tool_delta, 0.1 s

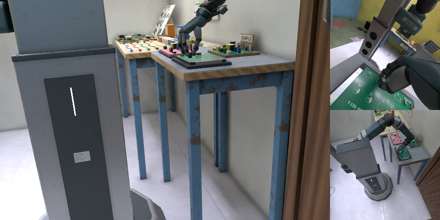R 89 144 1126, -2 99 -11, -98 -5 -21, 7, tips 15 36 124, 24 57 125, 6 58 125. Base. Camera 993, -2 31 95, 100 6 0

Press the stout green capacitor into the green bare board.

R500499502500500500493t501515495i498492497m500493496 B500500500
